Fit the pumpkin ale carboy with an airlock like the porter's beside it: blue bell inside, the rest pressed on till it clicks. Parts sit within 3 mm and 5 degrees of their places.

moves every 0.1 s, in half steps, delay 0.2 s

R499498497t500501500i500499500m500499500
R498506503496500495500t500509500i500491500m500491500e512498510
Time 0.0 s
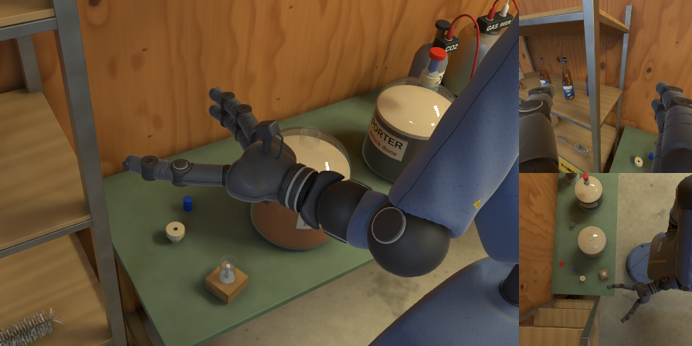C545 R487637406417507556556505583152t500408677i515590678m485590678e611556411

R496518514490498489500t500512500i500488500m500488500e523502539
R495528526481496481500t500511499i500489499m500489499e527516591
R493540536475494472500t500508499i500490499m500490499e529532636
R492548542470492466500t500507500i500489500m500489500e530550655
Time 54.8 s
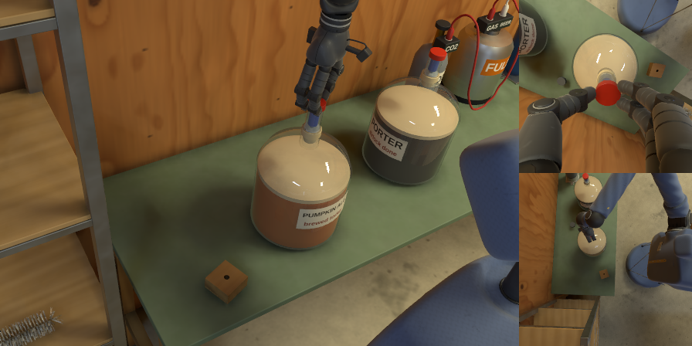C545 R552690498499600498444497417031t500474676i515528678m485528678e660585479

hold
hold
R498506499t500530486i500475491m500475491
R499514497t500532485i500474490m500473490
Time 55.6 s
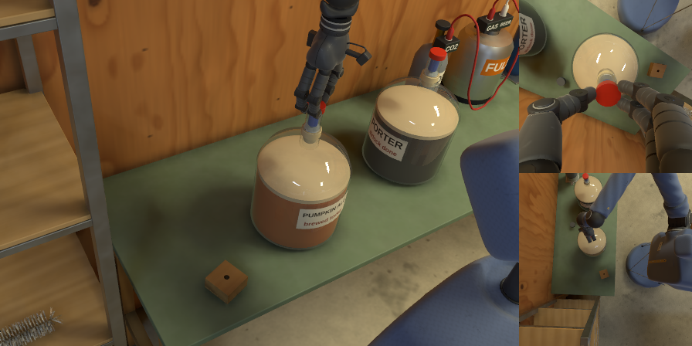C545 R552691498498600498444497418030t500475676i515527677m485528677e661585480

R498530499
R498530499
hold
hold
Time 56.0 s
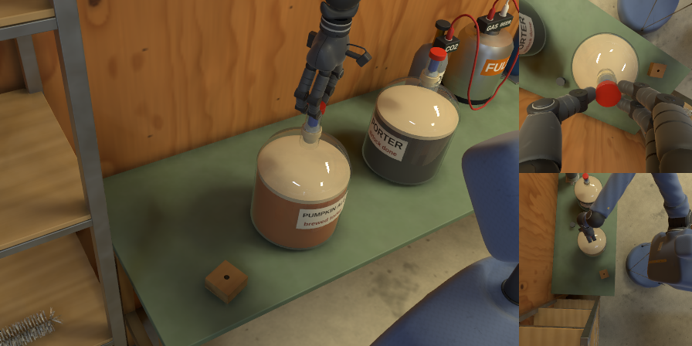C545 R552691498498600498444497418030t500475675i515527677m485528677e661586480

R498518499
R498508499
R499502497
R499496497
R499494497
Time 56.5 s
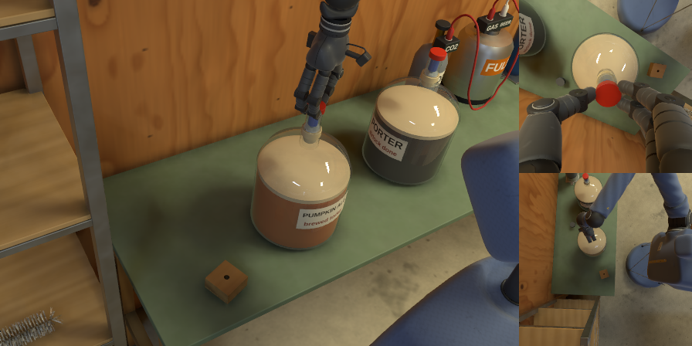C545 R552691498498600497444497417030t500475675i515528677m485528677e661586480

R499492497
hold
hold
R498496499t500517494i500486496m500486496
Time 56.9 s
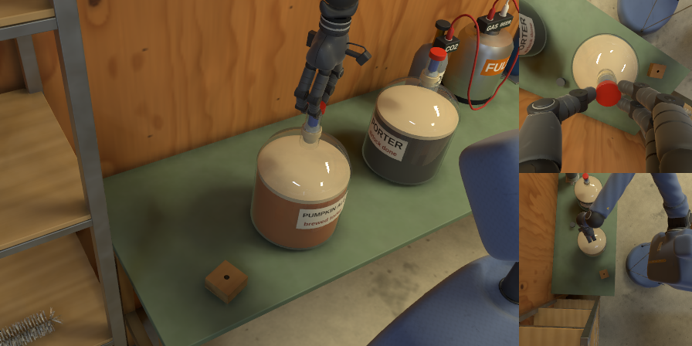C545 R552691498499600497444497417031t500475675i515528677m485528677e661586480

R498498499t500501500i500499500m500499500
Rt500499500i500501500m500501500
Rt500497500i500502500m500502500
Rt500497500i500503500m500503500
R499496497t500490500i500507500m500507500
R499482497t500482501i500518500m500518500e499492490
R500466496502500501500i500515500m500514500e506484483
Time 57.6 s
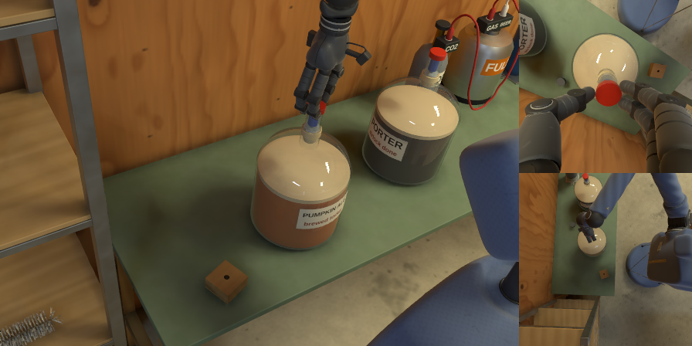C545 R552691498499600498444497417039t500471676i515532678m485532678e661585480

R508454484508500505500i500509500m500508500e535484480
R518448471516500513500t500496500i500501500m500501500e566488476
R532454461521500519500e589494472
R538462453525500521500
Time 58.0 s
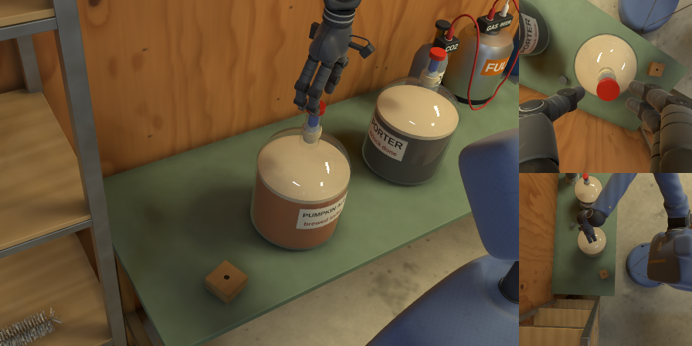C545 R553683496495600502444499417069t500454677i515546678m485546678e668582474

R538468453526500522500
R535470453527500520500
R535470453527500520500
R533472452525500521500e584518481
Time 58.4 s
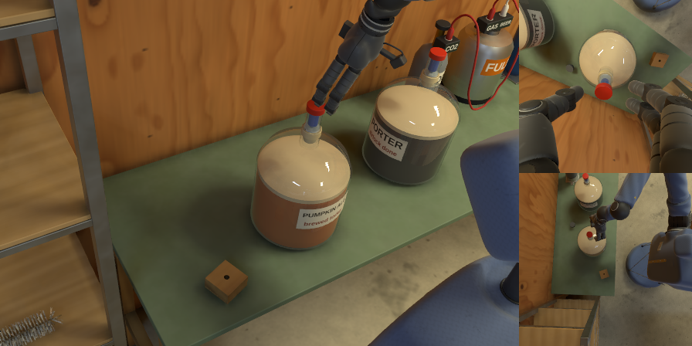C545 R561675488479595522443506418070t500453677i515546678m485546678e689581467

R534472455521500519500e573528495
R531474463517500514500e560522491
R524478470512500510500
R516482475507500507500
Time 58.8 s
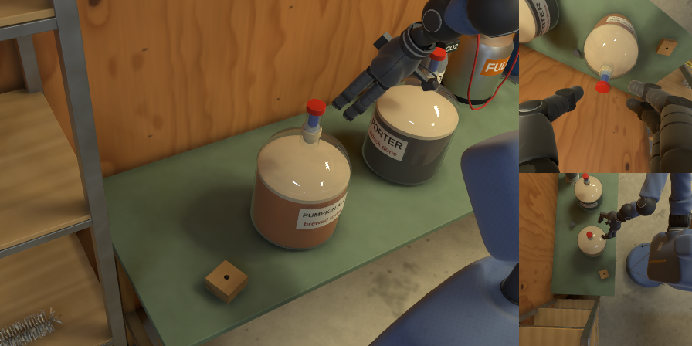C545 R569669479466586539441513420070t500453677i515546678m485546678e705585463

R507490485503500502500
hold
hold
hold
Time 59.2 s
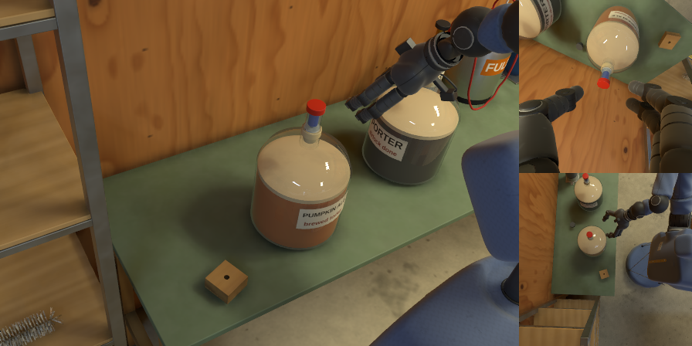C545 R572666475462582544441515421070t500453677i515546678m485546678e708585460

R500498496
hold
hold
hold
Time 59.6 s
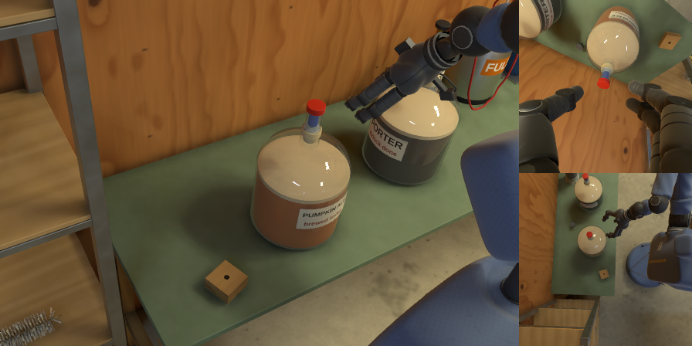C545 R572666475462582543441515421070t500453677i515546678m485546678e708585460

hold
hold
hold
hold
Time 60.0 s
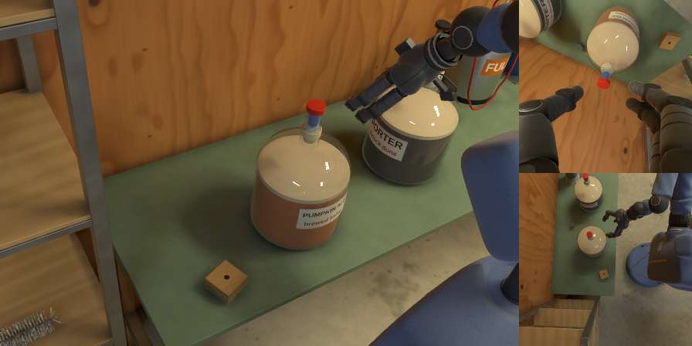C545 R572666475462582543441515421070t500453677i515546678m485546678e708585460

hold
hold
hold
hold
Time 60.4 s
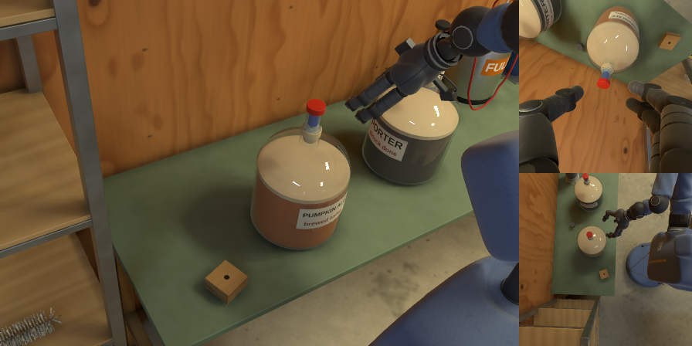C545 R572666475462582543441515421070t500453677i515546678m485546678e708585460

done
